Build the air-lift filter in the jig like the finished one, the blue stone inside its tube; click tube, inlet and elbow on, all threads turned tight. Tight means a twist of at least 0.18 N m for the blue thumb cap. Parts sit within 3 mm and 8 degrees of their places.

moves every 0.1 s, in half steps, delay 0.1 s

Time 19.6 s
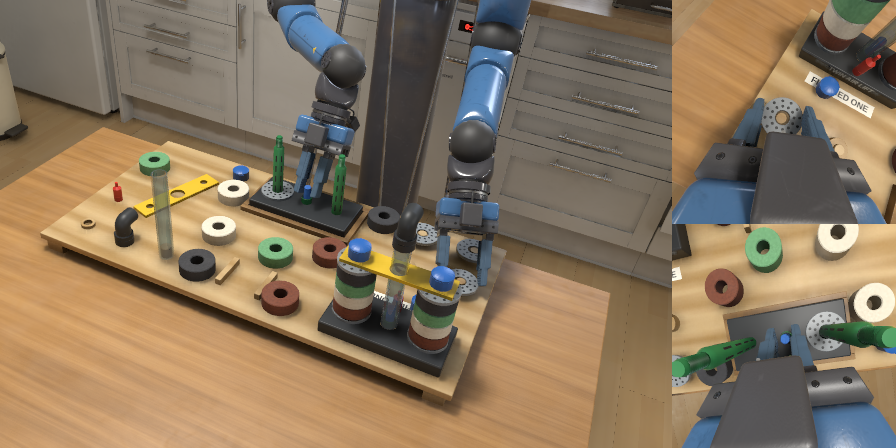C537 R501665492479587455409499542022e487614594 L565671445495572430400500508055e590613561

R500496500 L500496500
R498478499 L497482503500502500497
R498460493500498500500 L489466509
R497456474498494499500 L468454524500508500500
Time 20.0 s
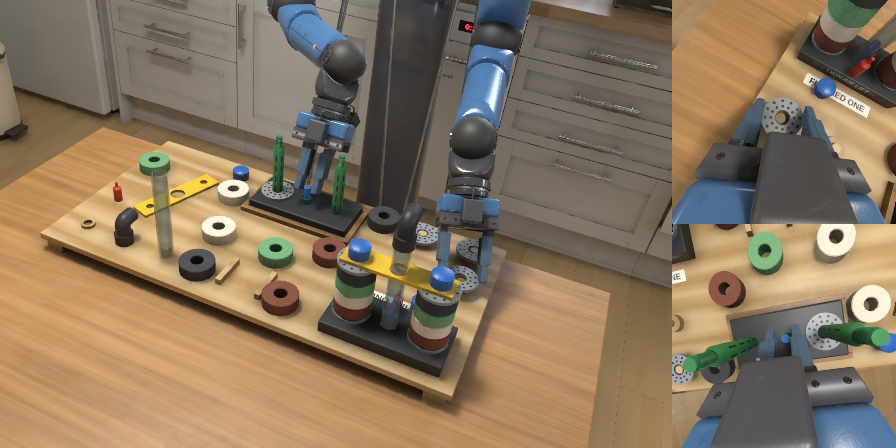C537 R501662492479587455409500542022e487614594 L564669445494572431400500508055e590613561

R493458450498490501500 L447448539500514500500
R490454431498484501500 L437446549500516500500
R488450416496482501540 L432444551500518500500
R488450409494480500540 L429442553500518500500
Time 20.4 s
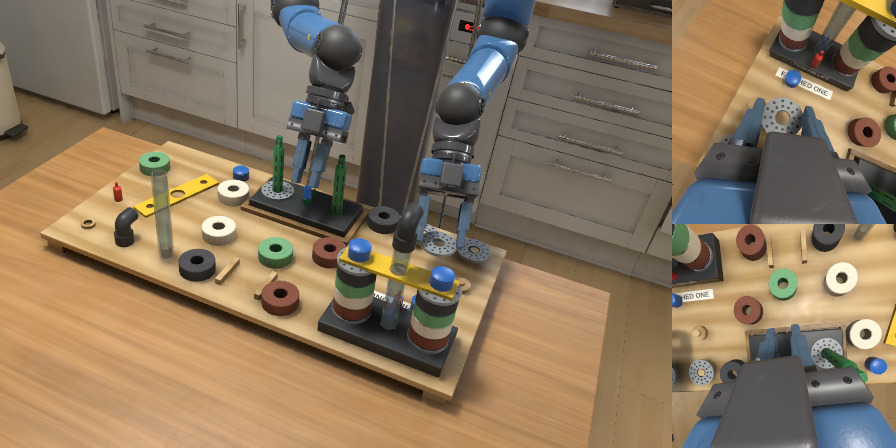C537 R499652479483586451406500533022e490614587 L553657454487572431402500518055e594612566

R488454409495478503540 L427442554500518500500
R487458407495478503540 L426444556500520500500
R487466405494476500540 L424444556500522500500
R488476403492472500535 L424448558500522500500
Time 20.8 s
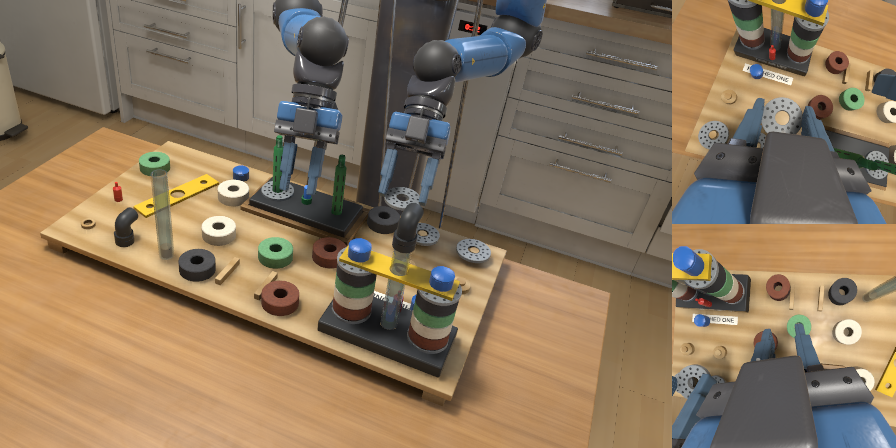C537 R496642459491583446401500517039e491611570 L537644466478572434405501532055e601611566

R488490403492470500500 L421452559501522502500
R490514410492468500500 L419458558501524502500
R494538419490466499500 L424470558500526500500
R496566441490468499500 L442496544500522500500
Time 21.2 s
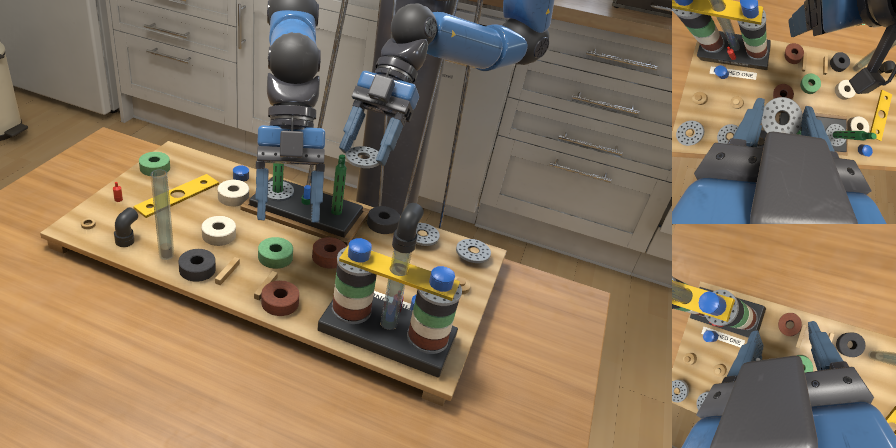C537 R494642438504580440400500493067e489605554 L520634479467572439412500548055e603611561

R498582462492474498500 L463516527500516500500
R500576484494480498500 L484516514500510500500
R501558496496488499500 L495506505
R503534503498494499500
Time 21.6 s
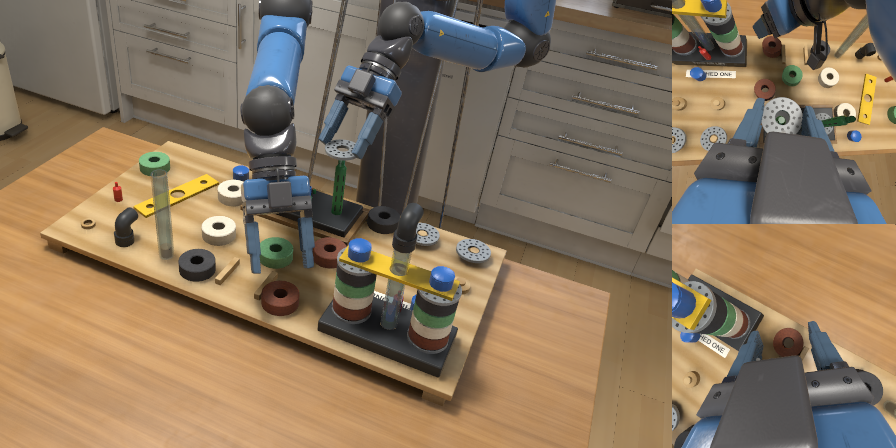C537 R493658430516577438403500475067e486601546 L513636485461572442418501557055e603612558

R501512502
hold
hold
L503516503
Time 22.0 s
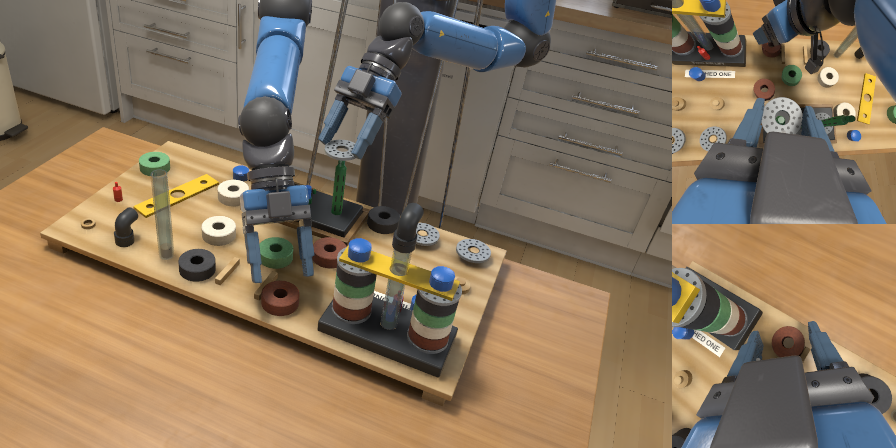C537 R493661430517576438404500473067e486600545 L513636485461572442418501557055e603612558

L504534507
L504542507
L501544504
L499554502
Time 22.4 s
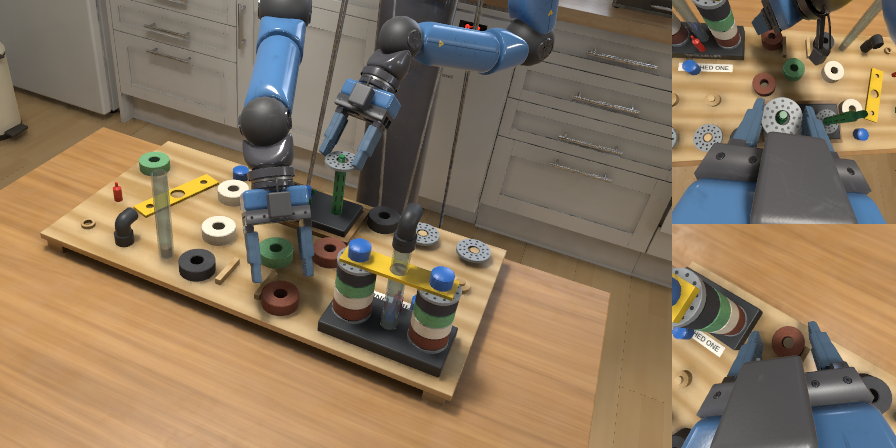C537 R494661430517576438404500473067e486601545 L514644486461572442418501557055e605611559

L501570502502500501500
L501578502
L501580502
L501566502
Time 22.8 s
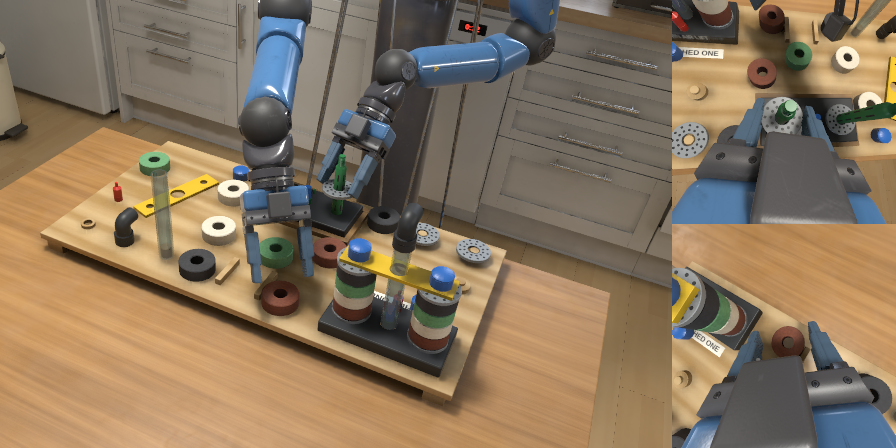C537 R493661430517576438404500473067e486601545 L513659485460571442417500557055e606611560

L499546502
L499524502
hold
hold
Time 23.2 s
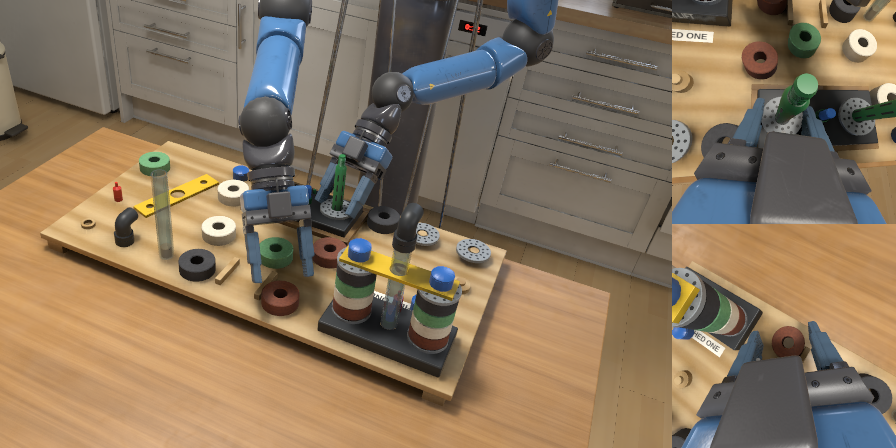C537 R494661430517576438404500473067e486601545 L513668486460571442418500557055e605611559

R500518500
R500538500
R500542500
R502536501
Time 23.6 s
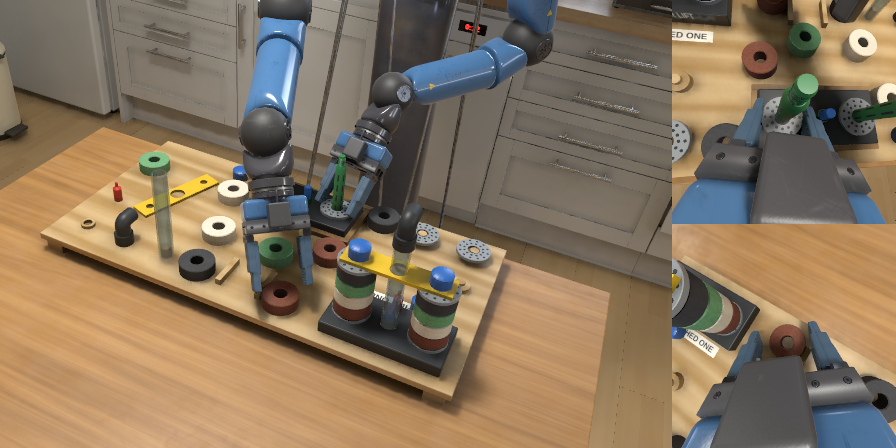C537 R494666430517576438404500473067e486600544 L513668486460571442418500557055e605611559

R501522502
hold
hold
R499498502500500500483 L501500502500500500513
hold
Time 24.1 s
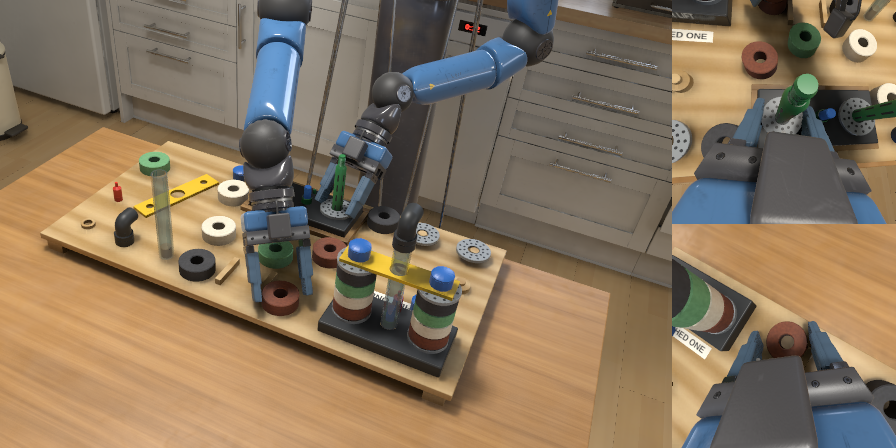C537 R494670430517576438404500473067e486598542 L513668486460571442418500557055e605611559

hold
hold
hold
hold
R500494500 L500498500
